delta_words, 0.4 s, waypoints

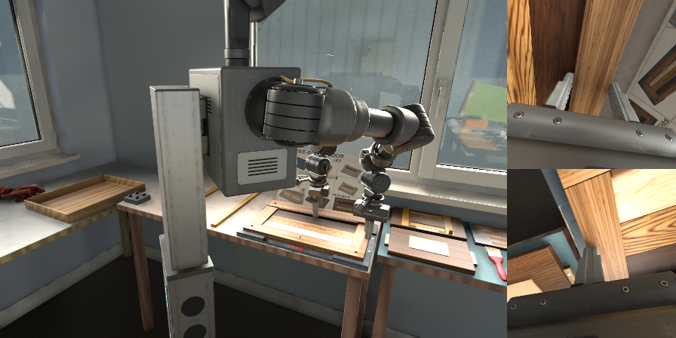R 411 548 956, 0 100 0, -84 0 54, 0. L 271 543 1153, 9 99 12, 44 -15 88, 55. Base. Camera 593, 0 30 95, 100 0 0

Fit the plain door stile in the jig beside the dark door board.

R down 15 tipaway 0 open 1 L left 1 down 5 near 2 tipleft 2 close 10 B500500500
